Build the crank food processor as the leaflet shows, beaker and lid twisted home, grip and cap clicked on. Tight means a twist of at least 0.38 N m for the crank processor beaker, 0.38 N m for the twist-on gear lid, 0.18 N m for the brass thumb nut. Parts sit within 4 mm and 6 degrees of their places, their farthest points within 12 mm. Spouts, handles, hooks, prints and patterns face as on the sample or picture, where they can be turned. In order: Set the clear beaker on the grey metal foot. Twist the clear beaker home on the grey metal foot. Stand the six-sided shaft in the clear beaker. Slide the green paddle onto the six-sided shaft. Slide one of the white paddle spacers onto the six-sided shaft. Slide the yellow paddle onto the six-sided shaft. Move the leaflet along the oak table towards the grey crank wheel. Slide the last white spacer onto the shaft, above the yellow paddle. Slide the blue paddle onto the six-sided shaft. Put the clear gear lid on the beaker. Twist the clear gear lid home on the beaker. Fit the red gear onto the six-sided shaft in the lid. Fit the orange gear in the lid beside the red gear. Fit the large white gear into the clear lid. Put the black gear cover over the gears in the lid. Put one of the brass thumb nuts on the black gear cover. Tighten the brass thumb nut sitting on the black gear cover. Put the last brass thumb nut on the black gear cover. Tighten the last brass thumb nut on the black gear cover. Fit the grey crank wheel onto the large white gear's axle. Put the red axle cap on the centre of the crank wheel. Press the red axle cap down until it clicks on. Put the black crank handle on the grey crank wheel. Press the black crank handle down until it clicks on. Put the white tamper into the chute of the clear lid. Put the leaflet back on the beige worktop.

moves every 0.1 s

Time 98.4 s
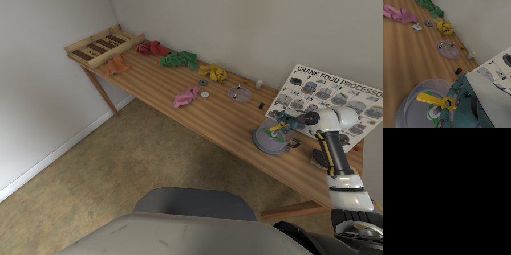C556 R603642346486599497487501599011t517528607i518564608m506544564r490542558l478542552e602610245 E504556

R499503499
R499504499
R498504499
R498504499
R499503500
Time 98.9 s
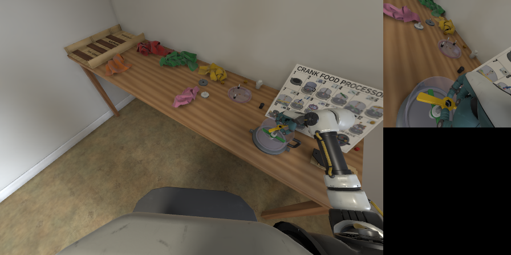C556 R602645345485599496486502599011t517528607i518564608m506544564r490542558l478542552e601610246 E504556

R499503500
R499503500
R499503499
R499502499
hold
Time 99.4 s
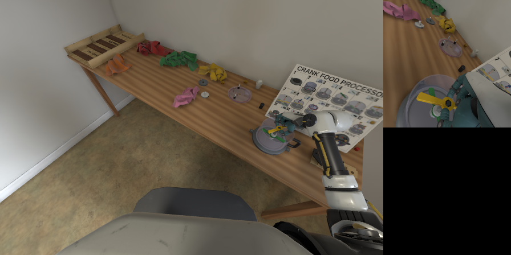C556 R603647345485599496486502599011t517528607i518564608m506544564r490542558l478542552e600611246 E504556

hold
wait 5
R499503499
R499509499
R498513499
R498513500
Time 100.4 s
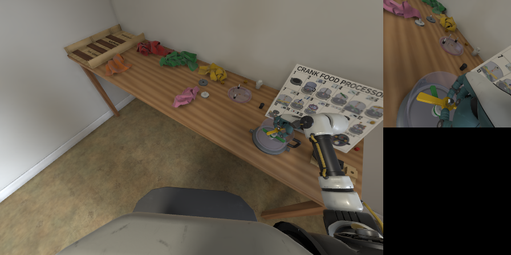C556 R602651345485599496486502599011t517528607i518564608m506544564r490542558l478542552e598613245 E504556

R499513500
R499512500
R499511499
R499509499
R499505499
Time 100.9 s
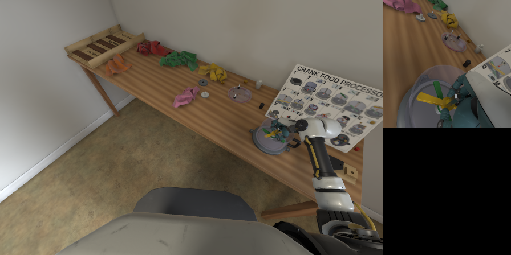C556 R603658345485599496486502599011t517528607i518564608m506544564r490542558l478542552e595615246 E504556

hold
hold
R499498500t500502499i501496499r500501499
Rt500501500i500499500r500501500
R499497500t500499500i500501500r500499500
R499495500t500496500i500503499r500499500
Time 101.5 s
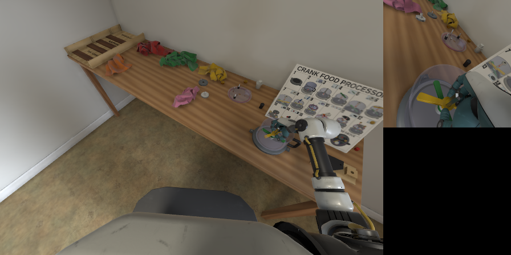C556 R603658345485599496486502599012t518528607i517565608m506544564r490542558l478542552e595615246 E504556

R499486500t499494501i499505500
R499476500t499495500i499505500m500499505r500499504l500500502
R499466500t499498500m500500506l500500503
R499460500t500500499m500500506l500499504
R499461500m500500505r500500502
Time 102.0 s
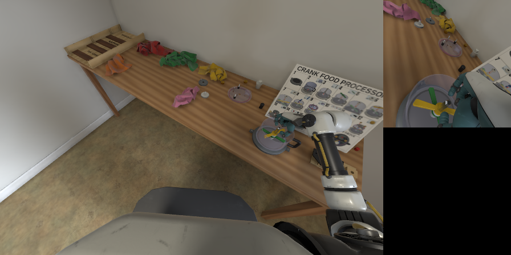C556 R603645345485599496487502599020t517522607i517571608m506544570r490540561l478541555e600611246 E504556

R499469500m500499504r500500502l501498504
R499481500500500500500m500500503r500500502
Rr500500502l501499503
Rr500500502
Rr500500502l500500501
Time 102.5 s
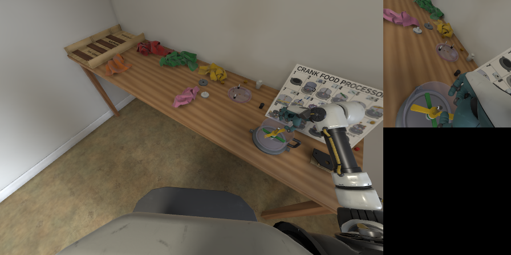C556 R603637345485599496487502599020t517523606i517571608m506544574r490540565l479539559e604607246 E504556

hold
Rt500500501i500501502m500500501
Rt501495508i500508510m499501511
Rt502483516i501521516m498514534
Rt499472515i505529513m499536546
Rt500472508i506521506m501557537
